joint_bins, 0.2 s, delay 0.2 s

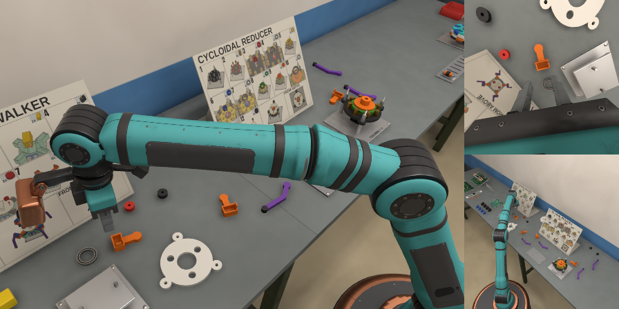R joints -62 27 63 0 90 -28, 470 764 101, 0 0 -100, -100 0 0, 36. Base. Camera -38 772 741, 63 -36 -69, -43 -90 7

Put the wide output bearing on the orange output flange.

127 130 131 128 123 129 84 128 128 128
